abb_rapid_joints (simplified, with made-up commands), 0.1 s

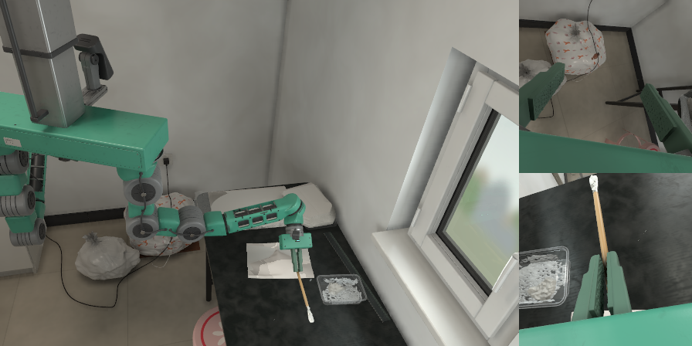R joints 64 -6 66 39 83 125 39, 45 -767 115, -74 -26 -62, -36 93 5, 7. L joints 20 -13 6 131 67 -107 -152, 452 264 145, 66 -34 -67, -7 -92 39, 104. Torso joints 219. Base. Camera -948 -721 1264, 80 10 -59, 18 -98 8
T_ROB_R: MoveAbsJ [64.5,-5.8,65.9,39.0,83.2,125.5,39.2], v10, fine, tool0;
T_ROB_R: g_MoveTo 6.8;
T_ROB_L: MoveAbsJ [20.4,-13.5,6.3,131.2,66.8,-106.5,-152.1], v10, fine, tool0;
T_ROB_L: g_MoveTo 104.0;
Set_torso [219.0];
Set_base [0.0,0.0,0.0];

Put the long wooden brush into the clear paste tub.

T_ROB_R: MoveAbsJ [64.3,-9.9,66.6,44.5,90.5,117.0,37.0], v300, fine, tool0;
T_ROB_R: g_MoveTo 0.0;
Set_base [0.1,-0.2,0.0];
